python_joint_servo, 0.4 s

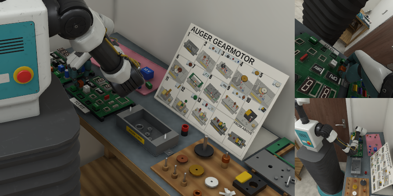R joints 7 34 100 74 -108 -90, 339 -306 35, 1 0 -100, -30 95 0, 3, tips 16 34 123, 16 58 125, 7 45 63, -10 43 56, -22 42 51. Torso joints 447. Base. Camera -1094 127 1039, 73 -36 -58, -40 -91 6
arm.servo_j([0.115, 0.598, 1.752, 1.288, -1.892, -1.570])
arm.gripper.move(0.003)
arm.move_thumb(0.016, 0.034, 0.123)
arm.move_index(0.016, 0.058, 0.125)
arm.move_middle(0.007, 0.045, 0.063)
arm.move_ring(-0.010, 0.043, 0.056)
arm.move_little(-0.022, 0.042, 0.051)
torso.move(0.447)
base.move(0.000, 0.000, 0.000)

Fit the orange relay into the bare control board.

arm.servo_j([0.102, 0.610, 1.769, 1.302, -1.883, -1.560])
arm.gripper.move(0.000)
arm.move_thumb(0.017, 0.044, 0.120)
arm.move_index(0.018, 0.048, 0.122)
arm.move_ring(-0.010, 0.042, 0.056)
arm.move_little(-0.022, 0.042, 0.052)
